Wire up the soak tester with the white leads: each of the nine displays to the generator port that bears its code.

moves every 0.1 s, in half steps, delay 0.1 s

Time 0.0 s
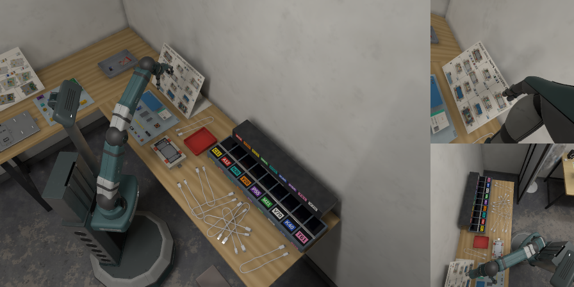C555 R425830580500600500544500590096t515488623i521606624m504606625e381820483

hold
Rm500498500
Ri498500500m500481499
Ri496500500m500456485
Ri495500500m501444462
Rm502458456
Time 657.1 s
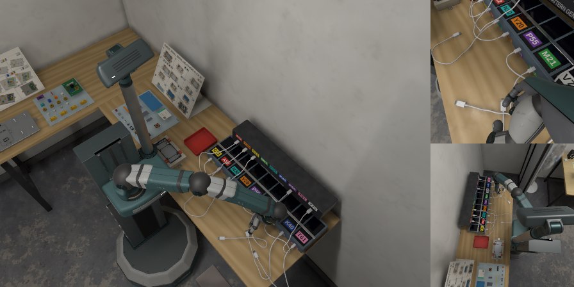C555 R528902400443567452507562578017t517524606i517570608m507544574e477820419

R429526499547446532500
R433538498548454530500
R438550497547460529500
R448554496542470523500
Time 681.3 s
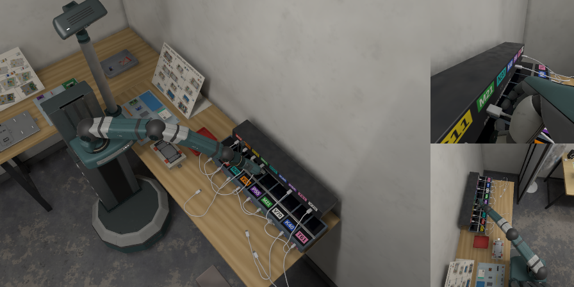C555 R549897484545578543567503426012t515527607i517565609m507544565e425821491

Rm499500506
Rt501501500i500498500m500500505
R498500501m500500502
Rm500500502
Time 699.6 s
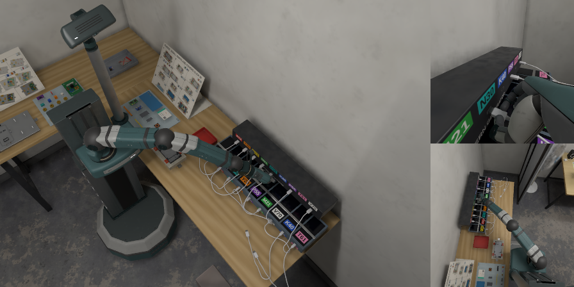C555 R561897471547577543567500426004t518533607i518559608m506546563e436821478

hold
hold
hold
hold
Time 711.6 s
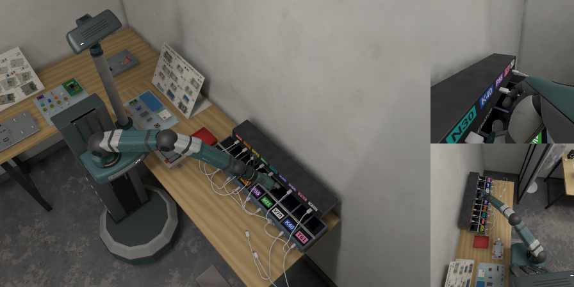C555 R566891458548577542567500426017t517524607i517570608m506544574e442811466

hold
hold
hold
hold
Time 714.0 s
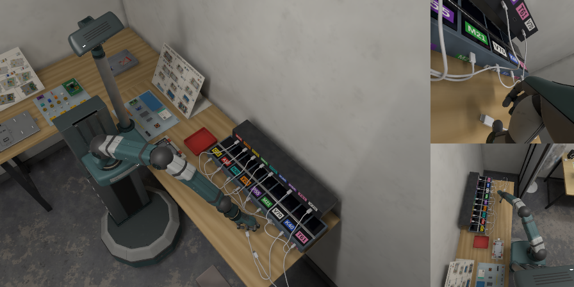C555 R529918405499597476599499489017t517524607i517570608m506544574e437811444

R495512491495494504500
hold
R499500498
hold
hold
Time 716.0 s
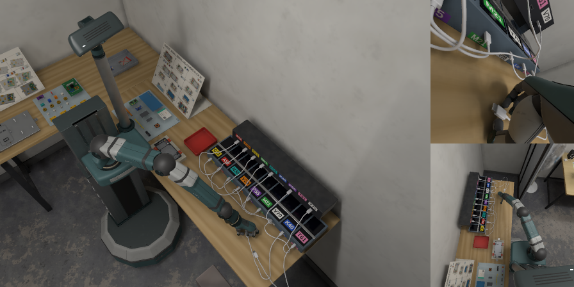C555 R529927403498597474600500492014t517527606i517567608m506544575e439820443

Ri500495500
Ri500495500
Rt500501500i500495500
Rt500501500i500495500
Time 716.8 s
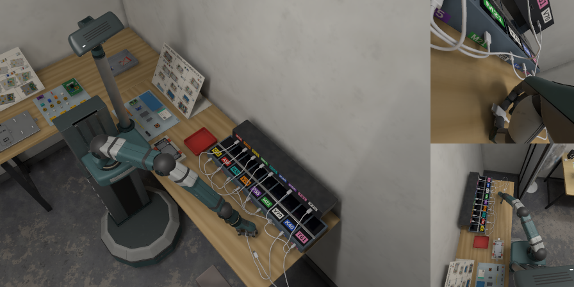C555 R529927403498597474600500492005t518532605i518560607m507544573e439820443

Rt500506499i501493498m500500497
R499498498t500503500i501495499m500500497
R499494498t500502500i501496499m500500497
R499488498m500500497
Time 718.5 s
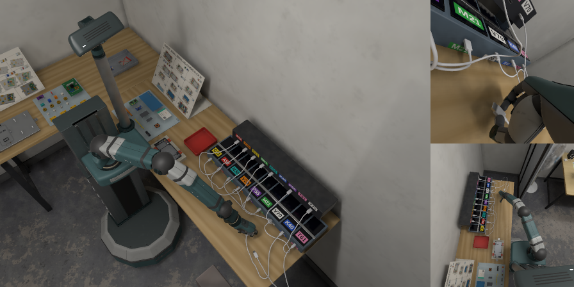C555 R529923403499599488596497472004t518533606i518560608m507545565e438816442

R497508500534546488500
R497510503530544486500
R499512506526540484500
R499512506525538480500
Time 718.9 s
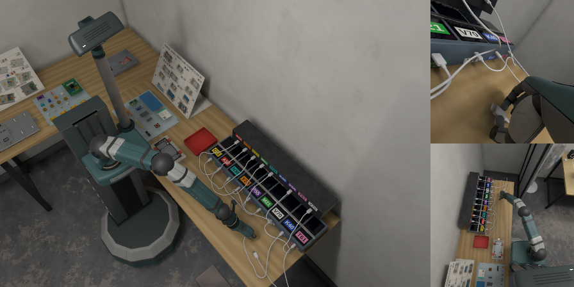C555 R529925405509599510582499442005t518532606i518560608m507545566e437816441

R499512506525540474500m500499501
R499510506527544470500
R501508504529544463500
R501506504530544458500t501502499i501497499
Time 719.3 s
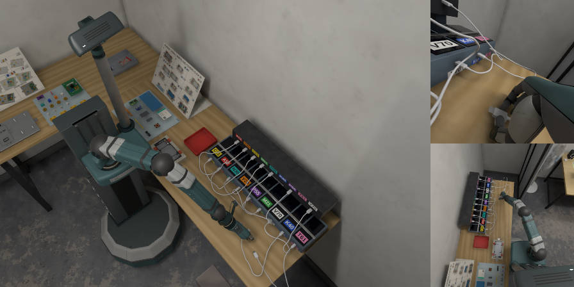C555 R530927406537590524558498418004t517532606i518560607m507544566e437817441

R500504503525536458500
R500504503522528464500t501503499i501496499
R501502502515518475500i500495498m500501499
R501502502509512482500t500504498m500501498
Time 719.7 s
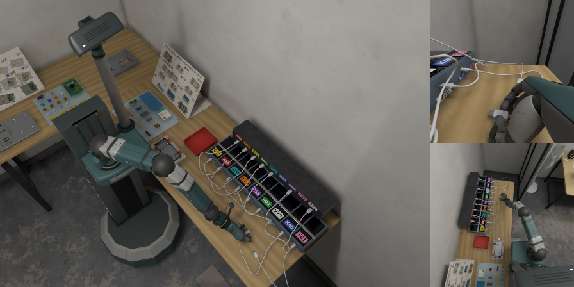C555 R531927407561575526540500408004t518532607i519560608m507544567e438818441

Rt500503498
Rt500502499i501497499
R500500500500500500500
Rm500500501
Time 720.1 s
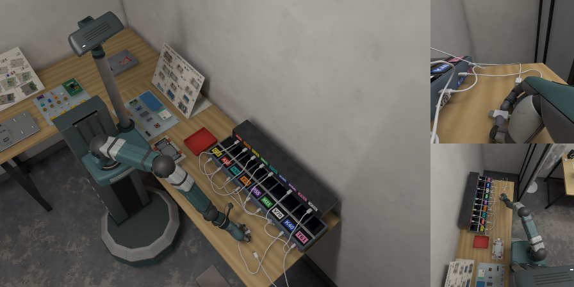C555 R531926407566571526537500407005t518532607i518559608m507545565e438820441

Ri500496498
R500498500t500503498
R500494500m500500499
R500488500
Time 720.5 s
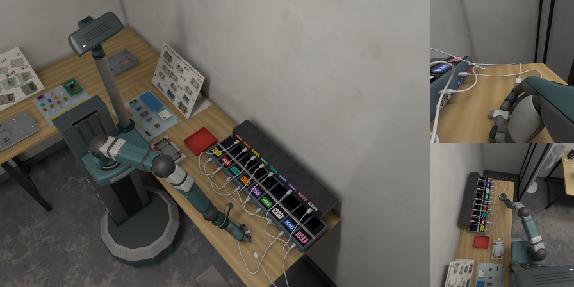C555 R531926407566571526537500407005t518532607i518559608m507545566e438820441

R500480500
R500480500500498503500
R500484500
R500492500
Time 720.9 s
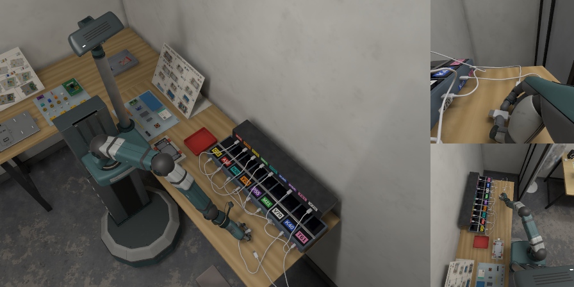C555 R531923407565571526537500407005t518532607i518559608m507545564e437817441

hold
hold
hold
R500486500t500505497i501494497m500500499
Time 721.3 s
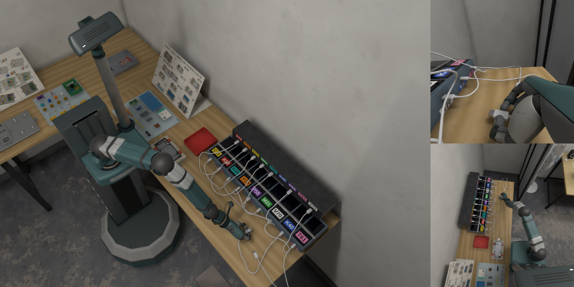C555 R531922407565572526537500407004t518532607i518559608m507545564e437816441

R501470502t500506497i501493496
R504444507500498500500t500507497i501492496
R506424511
R511414517500496500500t501508496i502491496m500500499
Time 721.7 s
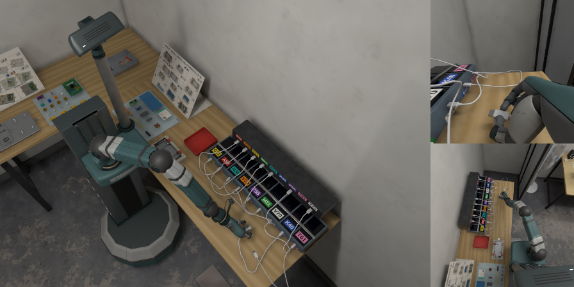C555 R532912408565571527538500407004t518532607i518559608m507545564e435807443

R520420525500494500500t501507496i502492496
R539440541500492500500
R553462555501488502500
R564478569500486503500
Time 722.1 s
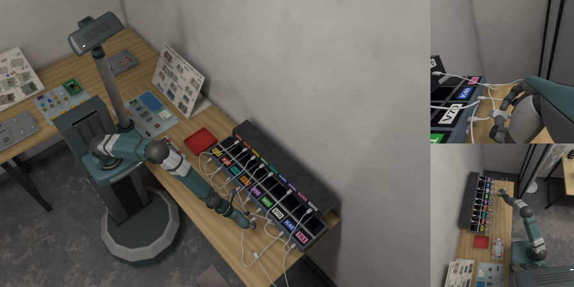C555 R537900414564571529542500409004t518532607i519559608m507545563e434800446

R568486576498484501500
R569490581500484500500
R567492585500486500500t500509495i501491495
R565492586500486500500t500511494i501489494
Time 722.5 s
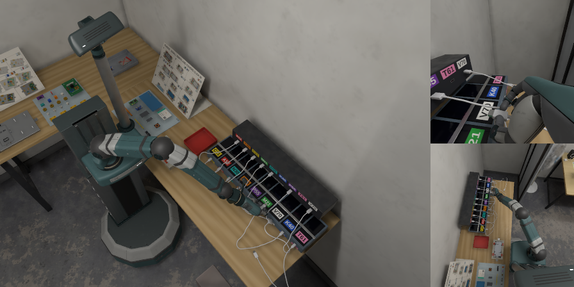C555 R551897430559572536551501414004t518532607i519559608m507545563e438803453

R561492587500486500500t501512493i502488493
R557492585500486500500t501514492i502487492
R552494579499486498500t501515491i502485491
R544500567499490498500t501516491
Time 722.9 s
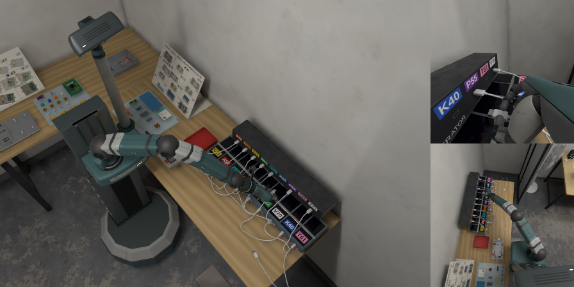C555 R563896448555573541560501420004t518533607i518559608m507545563e442810461

R533502550500492500500i503485491
R521504529t501512494i500488493m500501500
R513504515t501510495i499490494
Rt501507496i499493496
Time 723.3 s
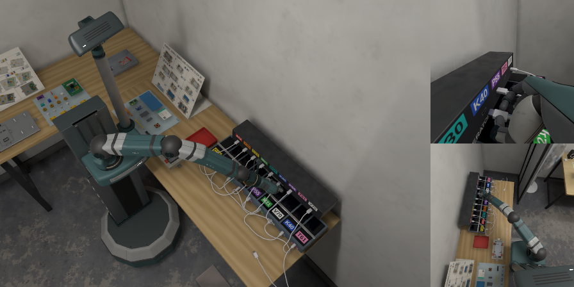C555 R570896457552573544564501423004t518533607i522558608m507545563e445819465

R501500502t501507496i498493496
R500498500
hold
R500500500500500500500
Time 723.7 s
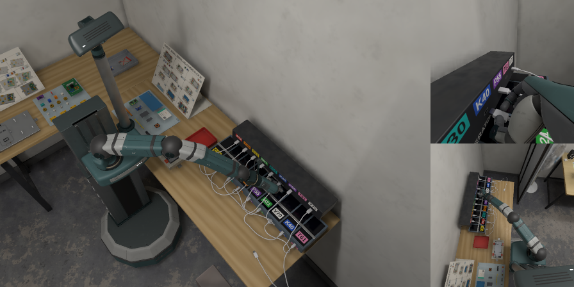C555 R570896458553573544564501423005t518533607i518559608m507545563e445819465

hold
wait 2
R503498500495496504500t501509495i502491495
R507498502490492510500
R508498504489490512500
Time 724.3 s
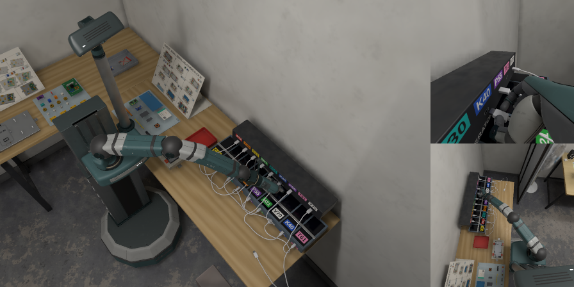C555 R571896458550575544565500424005t518533607i518559608m507545563e445819466

R505498503489490512500
R505498503
R505500503497496503500
R504502502
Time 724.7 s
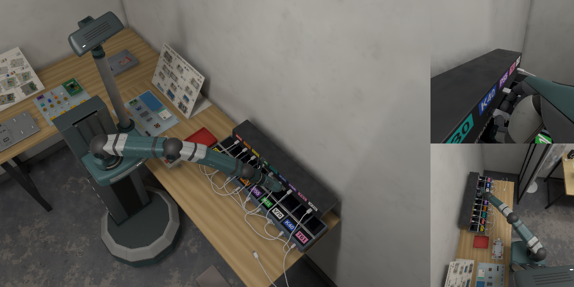C555 R572897458543580542569500428005t518533607i519559608m507546563e446823466

R503500500
R501500502t501511495i502489494
R500496503t501513494i502487493
R501498504t502515492i502486491
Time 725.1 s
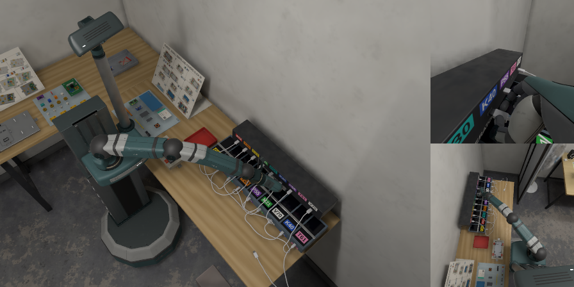C555 R572897458543580542570500428004t518533607i519559608m507546563e446824466

R503500503t502517490i502484490
Rt503518489i503483489
Rt503519488i502482488
Ri502482488
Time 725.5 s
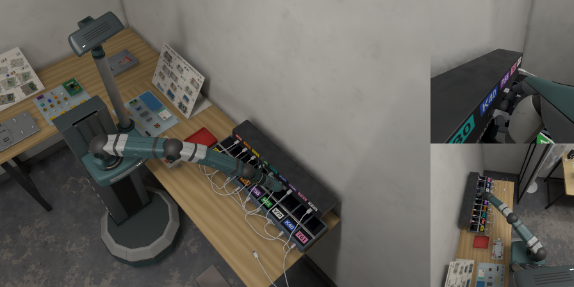C555 R572896459542580542570500428004t517533607i519559608m507545563e446825466

hold
hold
R504500502501502502500
R504498505504502502500
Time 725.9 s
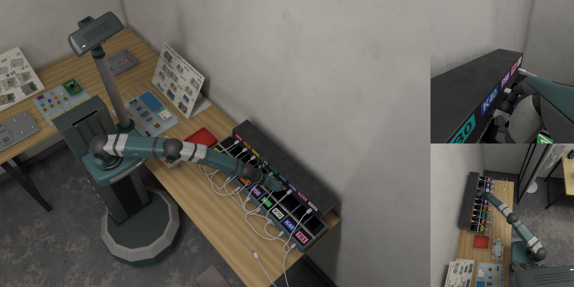C555 R572896459542580542570500428004t517533607i518559608m507545563e446825466

R505498506
R506498508501500502500
R505500506501500502500
hold
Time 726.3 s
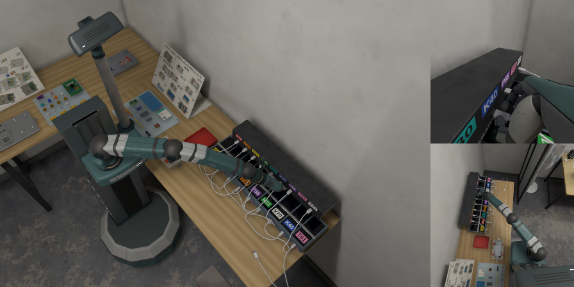C555 R573896459542580543569503428004t517533607i518559608m507545563e446826466

hold
R502498506493494495500
R501498507487490490500
R501498507484488487500
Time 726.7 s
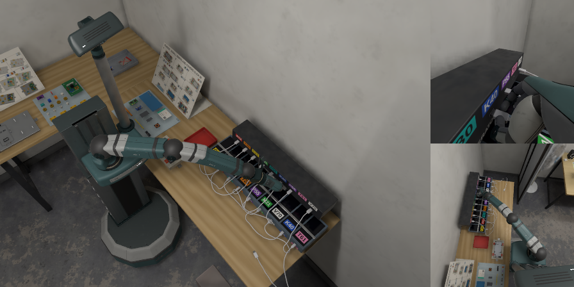C555 R573896459542581541570499429004t517533607i518559608m507546563e446826466

R502500509486490489500
R504500507496496498500
R504500507508506506500
R504498507520514515500
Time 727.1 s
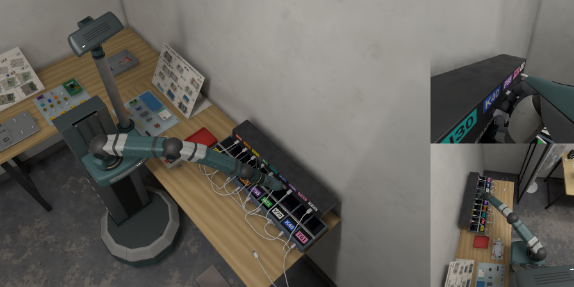C555 R572896459544581539573493432004t518533607i518559608m507546563e446823466

R504498507524516517500
R504498507512508508500
R504500507499498498500
R505500506492492494500
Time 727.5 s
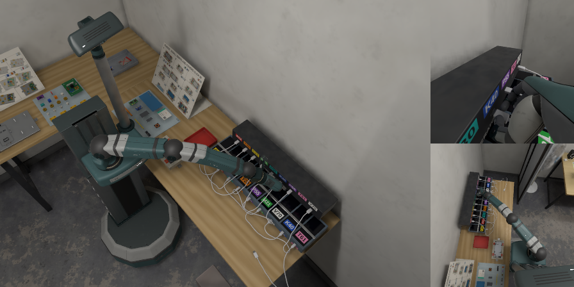C555 R572896460541580544568505427004t518533607i518559608m507546563e446826466

R505500506491492492500
hold
hold
hold
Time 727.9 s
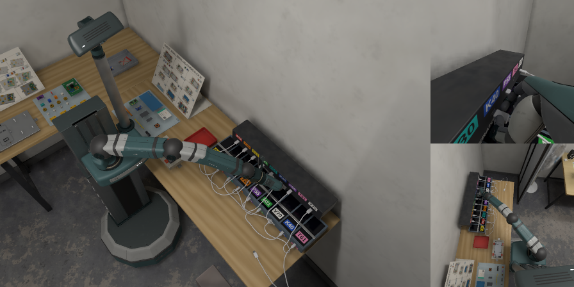C555 R573896460543580542570499429004t518533607i518559608m507546563e446825466

R501500502500500500500
hold
hold
hold
R500500500
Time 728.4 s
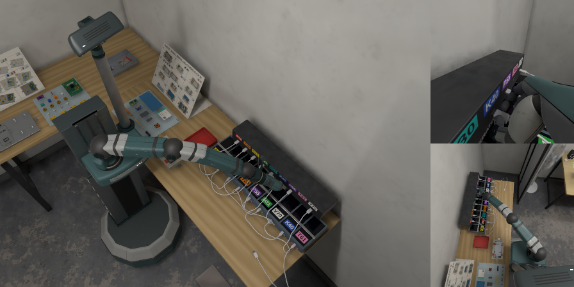C555 R572896460543580542570499429004t518533607i518559608m507546563e446824466

hold
hold
hold
Rt501514492i502487493
Rt501504498i501496498
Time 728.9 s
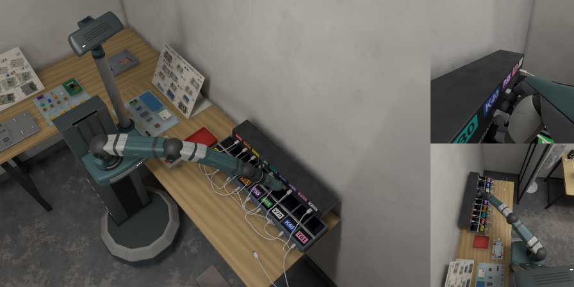C555 R572896460543580542570499429004t518533607i518559608m507546563e446824466

Rt500499500i500501500
Rt500496500i500504500
Rt500494501i500507500m500500501
Rt499495501i499507500m500499505
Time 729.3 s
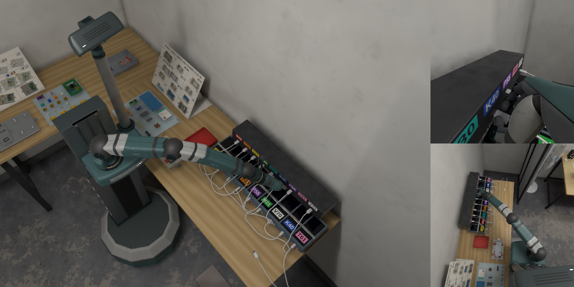C555 R573896460543580542570499429008t518530607i518561608m507546563e446824466

Rt499498500m500499506
Rt499500499m500500506
Rm500500506
R497504500t500500499m500499505
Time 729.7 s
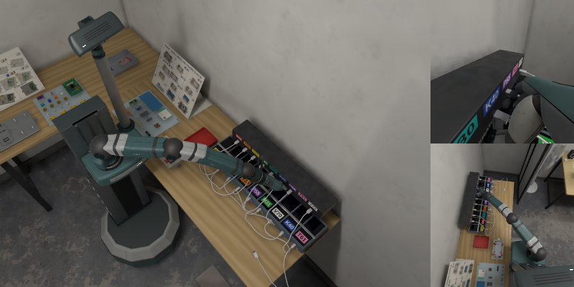C555 R573896459543580542570499429013t517527607i517567608m507545569e446824466

R493506498
R488508492m500499502
R486508486500502500500
R486508486
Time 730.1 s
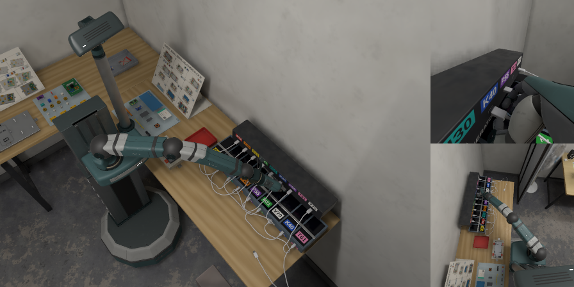C555 R571897458543580541570499429013t517527606i517567608m507543574e446823466

R488506489500502500500
R493502495
hold
hold
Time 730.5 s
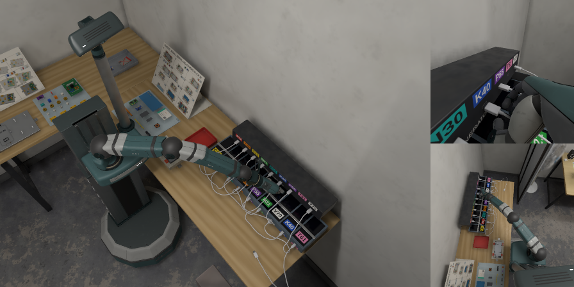C555 R569898457543580541569499428013t517527606i517567608m507543574e445821465

Rt500501500i500498500
R500498497t500505500i500495500
R500496497i501495500
Ri501495500
Rt500502500i501495500
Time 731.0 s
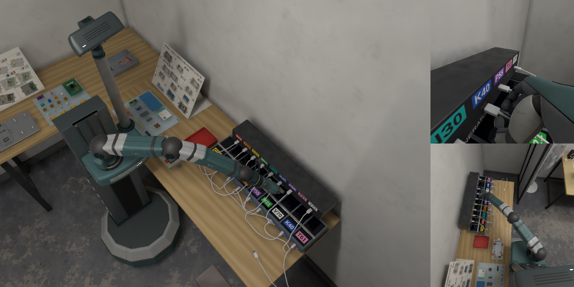C555 R569898456543580541569499428007t517531606i518562608m507543574e445820465

R499500498i500495500
Rt500497500i500495500
Ri500495500
Ri501494500
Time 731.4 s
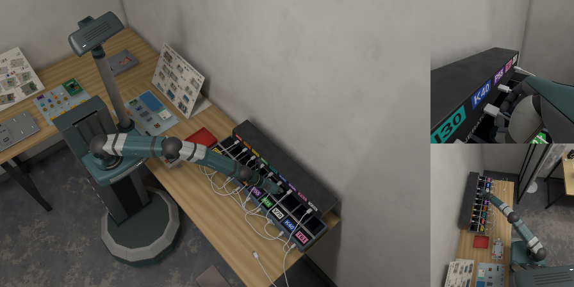C555 R569898456543580541569499428004t517531606i518557608m507543574e445820465

Rt501500500i500499499
Rt501508497i501494495m500500499
Rt502515493i503489491m500500497
R500500503t502517492i503486491
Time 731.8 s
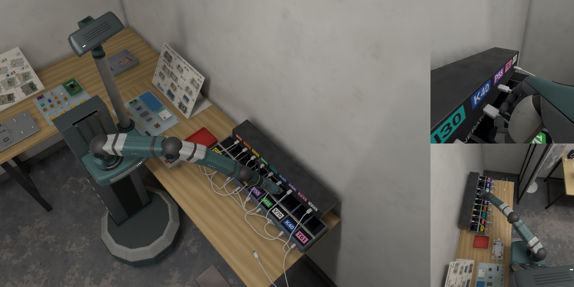C555 R569898456543580541569499428001t518532606i519554607m507543574e445820465

Rt501512495i502488493m500500497
R500500503m500500497
Rt502514493i503485491m500500497
R501498507t501516491i502482488m500500497
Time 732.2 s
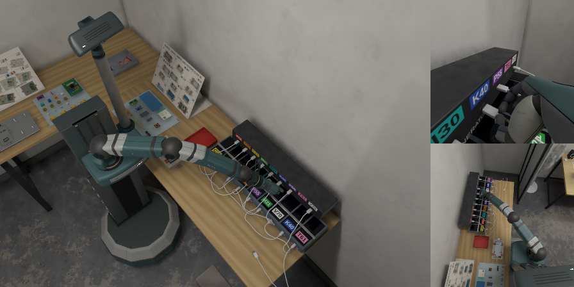C555 R569898456543580541569499428000t518534606i520555609m507543569e445820465

Rt502519489i503480486m500500497
R501500507m500500497
R503500510m500500497
R506498513500498500500m500500497
